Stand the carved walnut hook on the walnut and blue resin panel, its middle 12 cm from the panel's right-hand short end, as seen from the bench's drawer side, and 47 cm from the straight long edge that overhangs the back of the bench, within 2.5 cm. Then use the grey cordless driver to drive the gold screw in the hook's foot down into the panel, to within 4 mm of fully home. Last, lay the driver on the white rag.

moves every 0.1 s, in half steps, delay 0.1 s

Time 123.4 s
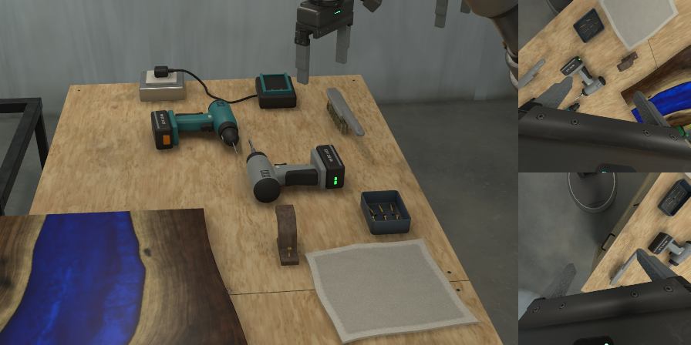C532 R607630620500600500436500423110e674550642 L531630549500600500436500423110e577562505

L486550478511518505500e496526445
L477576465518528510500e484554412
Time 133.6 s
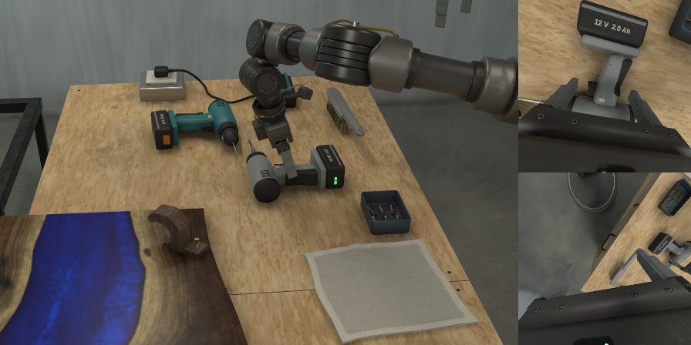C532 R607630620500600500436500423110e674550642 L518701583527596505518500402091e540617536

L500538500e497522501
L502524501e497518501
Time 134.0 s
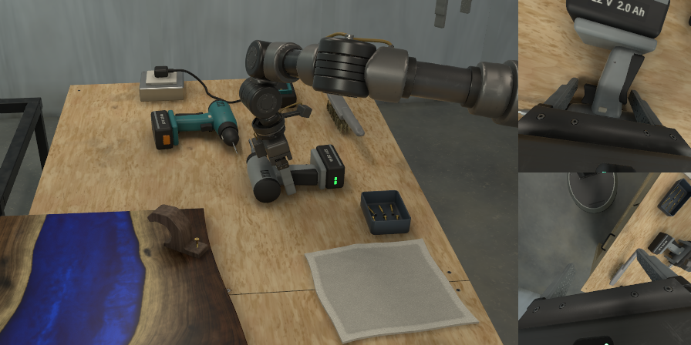C532 R607630620500600500436500423110e674550642 L518710583527596505518500402091e540622536

hold
hold
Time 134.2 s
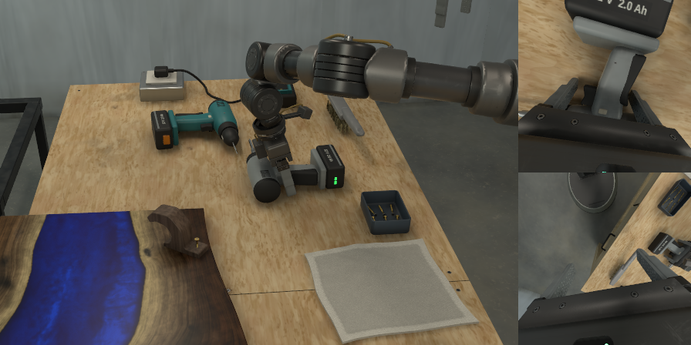C532 R607630620500600500436500423110e674550642 L518711583526596505518500402091e539623537

L500498500500500500460
L500498500500500500460
L500498500500500500460
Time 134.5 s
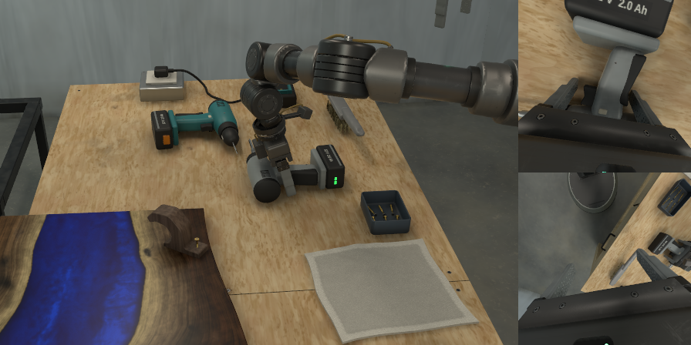C532 R607630620500600500436500423110e674550642 L518711583526596505518500402091e539623537

L500500500500500500460
L502500501500500500460
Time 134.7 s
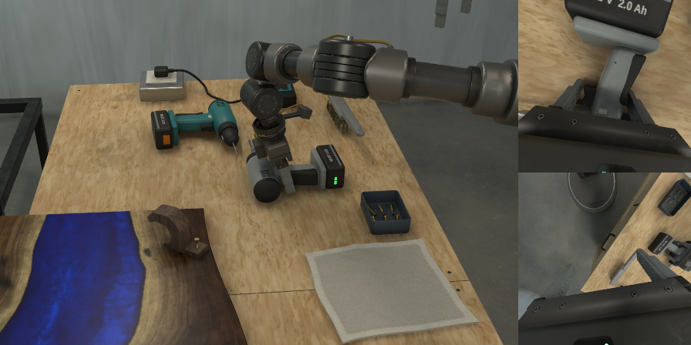C532 R607630620500600500436500423110e674550642 L518711583526596505518500402068e539623537

L501500503502500501490
L501500503502500501490
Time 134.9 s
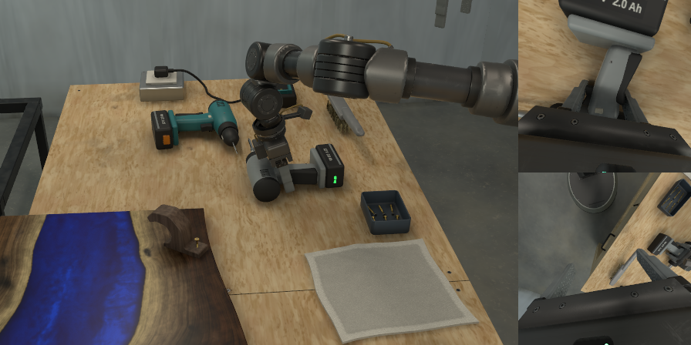C532 R607630620500600500436500423110e674550642 L518711583526596504518500402059e539623537

L501500503502500501490
hold
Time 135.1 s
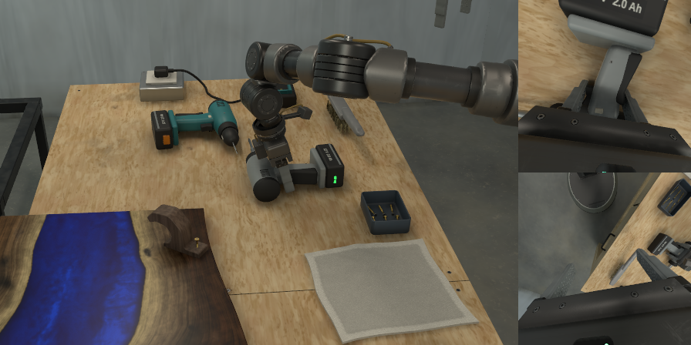C532 R607630620500600500436500423110e674550642 L518711583526596504518500402059e539623536

hold
hold
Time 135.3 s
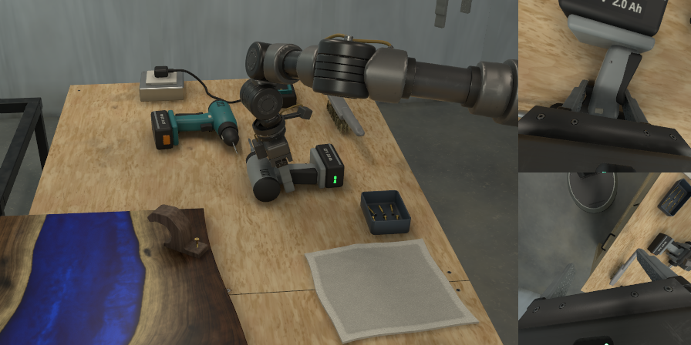C532 R607630620500600500436500423110e674550642 L518711583526596504518500402058e539623537

hold
hold
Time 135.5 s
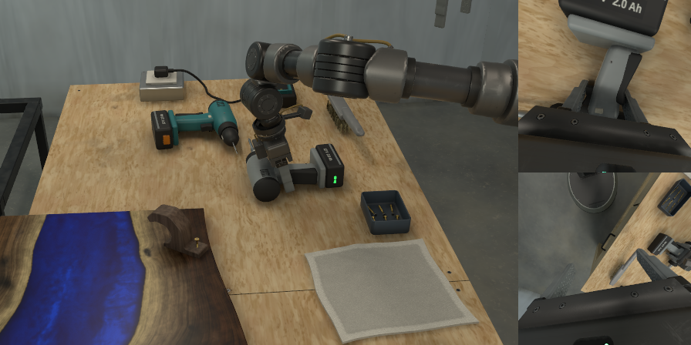C532 R607630620500600500436500423110e674550642 L518711583526596504518500402059e539623537

hold
hold
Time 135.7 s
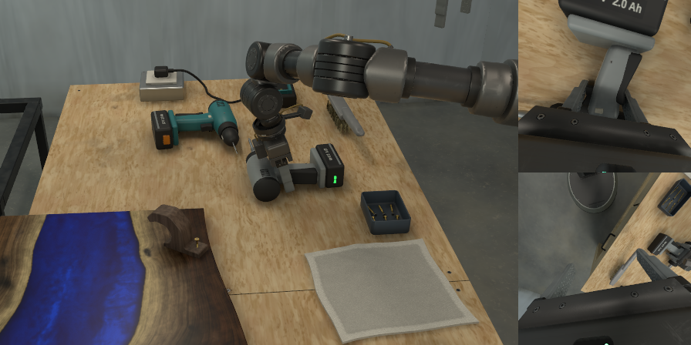C532 R607630620500600500436500423110e674550642 L518711583526596504518500402059e539623537

hold
hold
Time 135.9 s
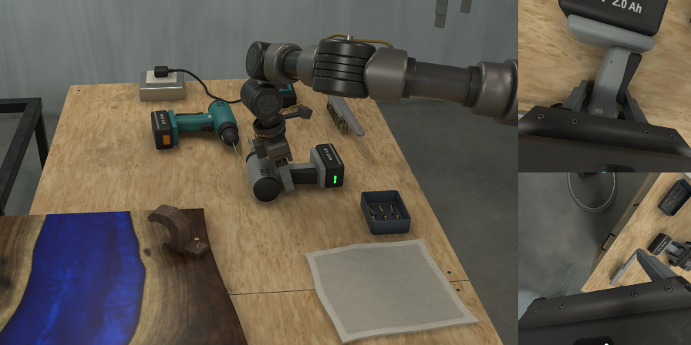C532 R607630620500600500436500423110e674550642 L518711583526596504518499402058e539623537

hold
hold
